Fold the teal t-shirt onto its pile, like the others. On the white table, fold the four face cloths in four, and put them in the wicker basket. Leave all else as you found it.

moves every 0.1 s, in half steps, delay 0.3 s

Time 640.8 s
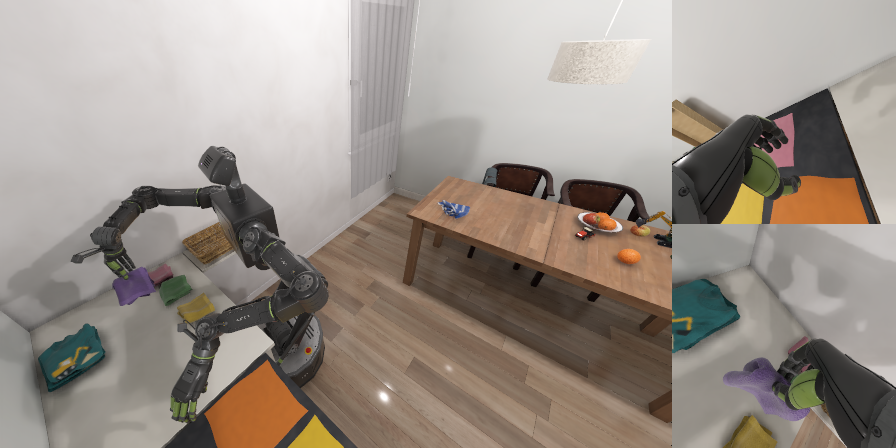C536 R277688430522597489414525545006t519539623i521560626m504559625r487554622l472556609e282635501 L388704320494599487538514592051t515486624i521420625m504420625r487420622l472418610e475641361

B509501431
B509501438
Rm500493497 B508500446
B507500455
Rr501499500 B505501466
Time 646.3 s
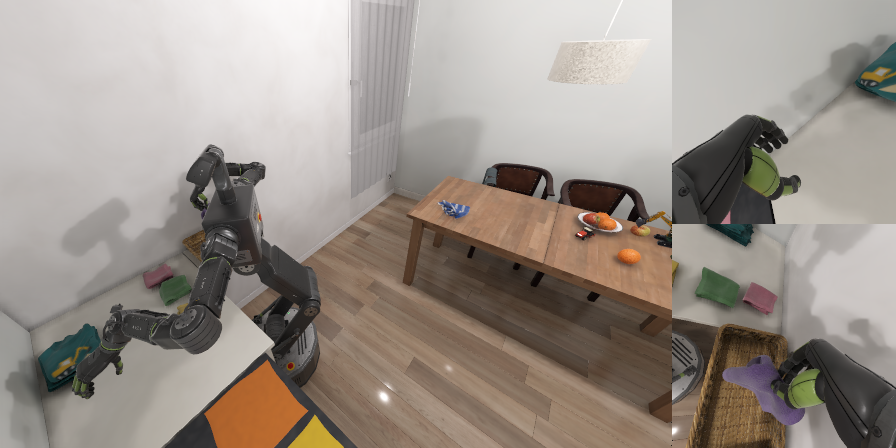C536 R308686555523597511413525458003t522540623i521560626m504557625r488553622l472555609e379652599 L316704335489599491573514566051t515486624i521420625m504420625r487420622l472418610e412640335

R546504564501472498500
R546506564501472498500e544522484
R546506561500474500500e540520484
R536504549500478500500
R526502536503484499500
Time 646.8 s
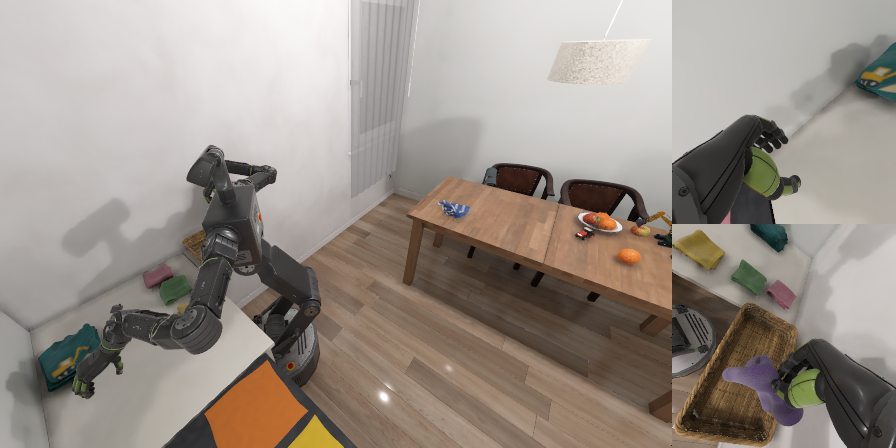C536 R320687571520597516426526437002t522541623i521560626m504556625r488553622l472555609e395657595 L317704335489599491573514566051t515486624i521420625m504420625r487420622l472418610e412641335

R512500519
hold
hold
R497498498500498500500
hold
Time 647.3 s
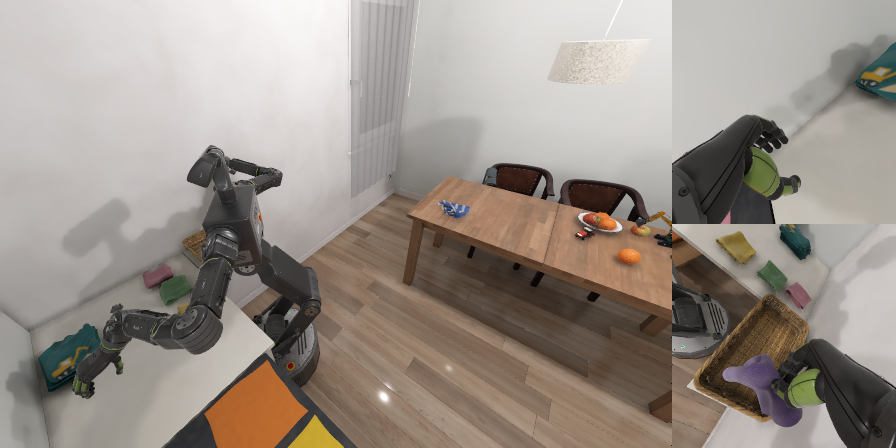C536 R329688583517597520438526426002t522541623i521560626m504556625r488553622l472555609e403660592 L317704336489599491573514566051t515486624i521420625m504420625r487420622l472418610e412641335

hold
hold
hold
R497500498
hold
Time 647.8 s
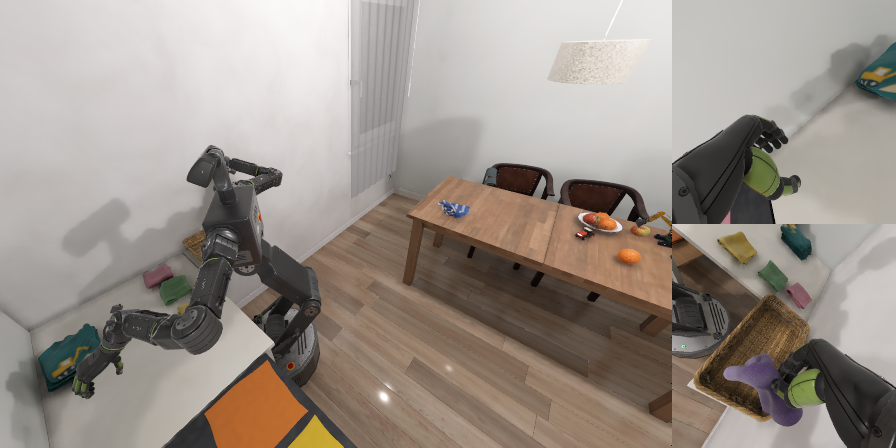C536 R329688583517597520438526426002t522541623i521560626m504556625r488553622l472555609e402660592 L317704335489599491573514567051t515486624i521420625m504420625r487420622l472418610e412641335

R497500498
hold
hold
hold
hold
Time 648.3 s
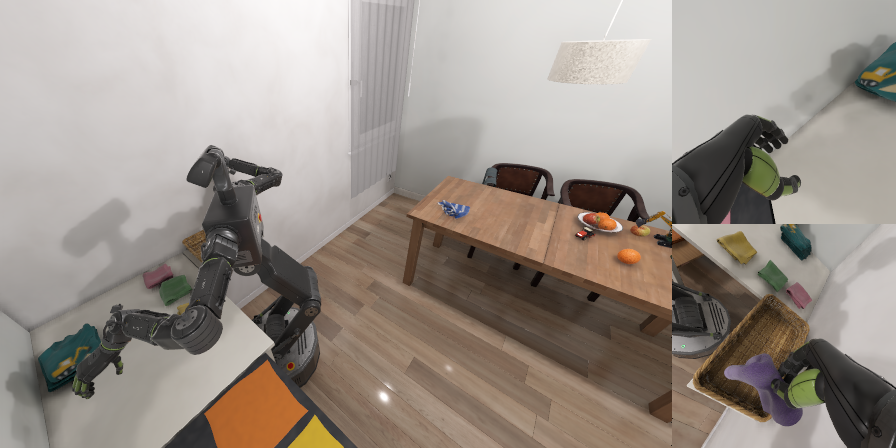C536 R328689583517597520438526426002t522541623i521560626m504556625r488553622l472555609e402660593 L317704335489599491573514566051t515486624i521420625m504420625r487420622l472418610e412641335

hold
hold
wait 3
R503522499
R508546498
R511556497501500498500e521514487
